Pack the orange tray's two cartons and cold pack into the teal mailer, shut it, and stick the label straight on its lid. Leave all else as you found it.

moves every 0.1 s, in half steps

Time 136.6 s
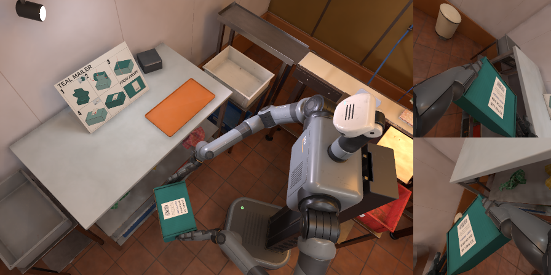C560 R497819365499521402420559513028t558603574i533643596m506653602r478644597e596760438 L506817329449523583561442554028t558397574i533357596m506346601r478355596e592747243

R506450483e495460492 L499450516e501462503
R506452483e495462490 L499450516e500464504
R507452481r500501500e495462490 L498452515i499502502m500514513r501502503e500464504
R505450480e495460492 L498450515r501502503e500462504
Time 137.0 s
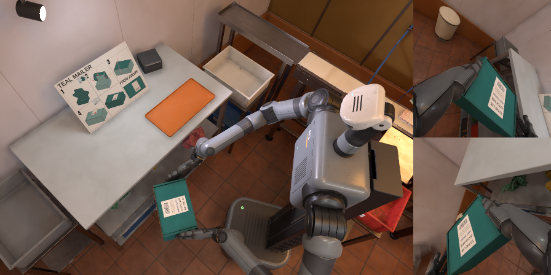C560 R497810365499521402420559513028t558603574i533643596m506653602r478645597e596751438 L506808329449523583561442554028t558397574i533357596m506347601r478355597e592738243

R507450481e495460492 L498450515r501502503e498462503
R507452481r500501499e495462490 L498452515m500514513r501502502e500464504
R507458481e494462487 L498456515r501501501e502468508
R506464483e493466484 L499464516r501502502e502474508
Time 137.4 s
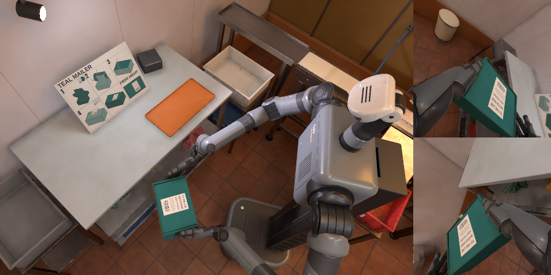C560 R497802365499521402420559513029t558603574i533643596m506653601r478646596e595742437 L506800328449523583561442554028t558397574i533358597m506347602r478356597e592730243

R506472483m500486513r500500499e494476487 L498472518e500482507
R507478481e494486491 L498478515e500490504
Ri500497503 L498484515
Rr500499500
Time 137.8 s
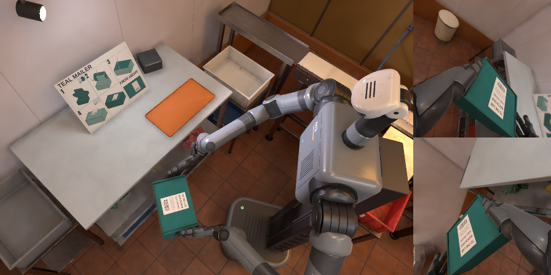C560 R497799365499521402420559514028t558603574i533643596m506653602r478644597e595738437 L506798329449523583561442554027t558397574i533358597m506347602r478356597e592726244

Lr501501501
Rr500501499
Ri500498503r500501498
Rm500487512r500501498 Lm500513513r501501502
R505484480r500501498 L498484515r501501502
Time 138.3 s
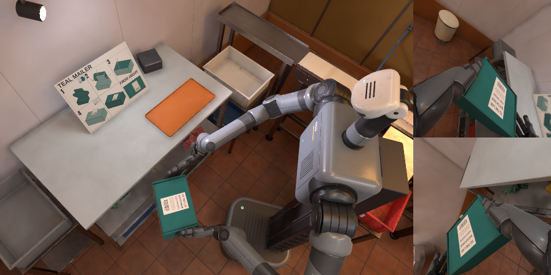C560 R497799365499521402420559514028t558603574i533643597m506652602r478644598e595738437 L506797329449523583561442554028t558397574i533357596m506347601r478355597e592726244

R505470480r500501497e495484492 L498470515m500513513e499484502
R507454481i500498502r500501497e495466492 L498454515m500513513r501501501e498468503
R507444481i500499501m500487511r500501497e497458493 L498444518i499501502m500513512e498458503
R509444482r500501496e496460495 L499442516r501501501e497458501
